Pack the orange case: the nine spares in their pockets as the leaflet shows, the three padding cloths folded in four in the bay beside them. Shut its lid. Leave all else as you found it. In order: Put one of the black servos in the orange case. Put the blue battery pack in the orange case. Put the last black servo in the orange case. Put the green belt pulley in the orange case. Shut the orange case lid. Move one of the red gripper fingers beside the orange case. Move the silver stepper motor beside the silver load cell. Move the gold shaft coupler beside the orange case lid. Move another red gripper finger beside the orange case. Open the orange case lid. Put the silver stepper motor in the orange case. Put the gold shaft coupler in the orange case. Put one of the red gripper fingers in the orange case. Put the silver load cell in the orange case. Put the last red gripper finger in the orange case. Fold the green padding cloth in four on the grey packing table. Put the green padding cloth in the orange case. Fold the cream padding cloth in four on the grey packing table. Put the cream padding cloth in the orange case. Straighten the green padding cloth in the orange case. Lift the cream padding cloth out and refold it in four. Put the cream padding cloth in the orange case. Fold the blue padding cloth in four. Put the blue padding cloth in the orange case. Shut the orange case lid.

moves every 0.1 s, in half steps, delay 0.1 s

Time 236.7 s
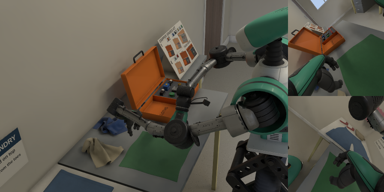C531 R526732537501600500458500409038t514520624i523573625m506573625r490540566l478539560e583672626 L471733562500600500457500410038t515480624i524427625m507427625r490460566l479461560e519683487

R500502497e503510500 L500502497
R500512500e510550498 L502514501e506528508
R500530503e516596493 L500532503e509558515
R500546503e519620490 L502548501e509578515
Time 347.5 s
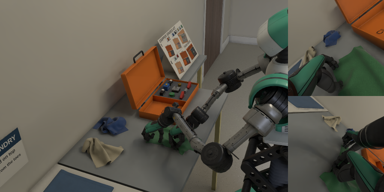C531 R523756556501600500408501539000t516547620i523556625m501552622r490543556l478542551e595702616 L494755571499600501592502462043t515482624i524424625m506424625r490460566l479461560e553709483

hold
hold
hold
hold
hold
hold
hold
Lt500502501
hold
hold
hold
hold
hold
hold
hold
hold
hold
hold
hold
hold
Lt501503500
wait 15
L500500500
hold
hold
Lt500501500
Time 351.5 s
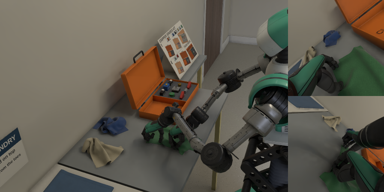C531 R523756556501600500408501539000t516547620i523556625m501552622r490543556l478542551e595702616 L494755571499600501592502462045t515484625i524424625m506424625r490460566l479461560e553709483

hold
hold
Lt499500500
hold
Lt500499500
Lt500499500
hold
Lt500498500
hold
hold
hold
hold
hold
hold
hold
Lt499498500
hold
hold
hold
hold
Lt500500499
hold
hold
Lt500501500
hold
hold
Lt501501501
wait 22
Lt501502500
hold
hold
hold
hold
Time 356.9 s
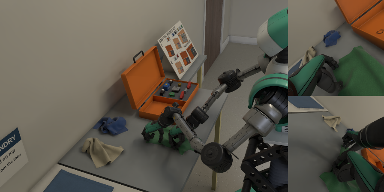C531 R523756556501600500408501539000t516547620i523556625m501552622r490543556l478542551e595702616 L494755571498600501592502462044t515483624i524424625m506424625r490460566l479461560e553709483

hold
hold
Lt500500499
hold
hold
hold
Lt500499501
hold
hold
hold
hold
hold
hold
hold
hold
hold
Lt499499500
hold
hold
hold
hold
hold
hold
hold
hold
hold
hold
hold
hold
Lt501500500
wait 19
Lt500503500i500497500m500497500
Lt500504500
Lt500504500
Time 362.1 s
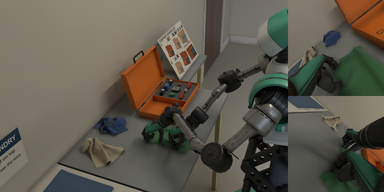C531 R523756556501600500408501539000t516547620i523556625m501552622r490543556l478542551e595702616 L494755571498600501592502462045t515483624i524423625m506423625r490460566l479461560e553709483

Lt500504500
L500502500
L500504500
L500506500
L500508500
Lt500501500
hold
Lt501500500
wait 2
